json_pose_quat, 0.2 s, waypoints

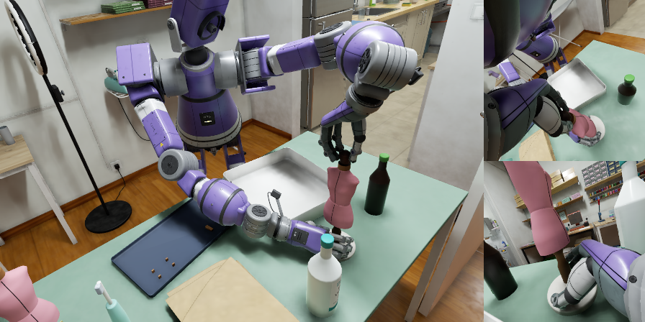R 539 299 32, -23 82 -52, 88 40 25, 64, tips 16 8 124, 21 87 125, 4 87 125, -12 87 121. L 544 297 295, 16 7 -98, 91 38 18, 18, tips 15 -30 124, 21 -63 125, 4 -63 125, -13 -59 122. Base. Camera 1062 21 661, -83 7 -55, 15 99 -9
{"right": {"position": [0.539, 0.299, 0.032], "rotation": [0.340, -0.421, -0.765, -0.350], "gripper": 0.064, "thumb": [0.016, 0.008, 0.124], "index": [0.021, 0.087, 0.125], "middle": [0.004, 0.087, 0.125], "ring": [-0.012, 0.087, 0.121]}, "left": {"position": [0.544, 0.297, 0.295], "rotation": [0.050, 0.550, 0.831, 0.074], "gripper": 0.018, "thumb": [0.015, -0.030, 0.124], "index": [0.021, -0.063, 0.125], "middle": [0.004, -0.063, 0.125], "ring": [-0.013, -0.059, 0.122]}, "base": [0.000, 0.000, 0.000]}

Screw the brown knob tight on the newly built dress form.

{"right": {"position": [0.539, 0.296, 0.023], "rotation": [0.331, -0.419, -0.769, -0.351], "gripper": 0.068, "thumb": [-0.003, 0.004, 0.121], "ring": [-0.013, 0.087, 0.122]}, "left": {"position": [0.545, 0.297, 0.295], "rotation": [0.052, 0.624, 0.777, 0.067], "gripper": 0.004, "thumb": [0.014, -0.033, 0.124], "index": [0.021, -0.062, 0.125], "middle": [0.004, -0.062, 0.124], "ring": [-0.013, -0.060, 0.122]}}
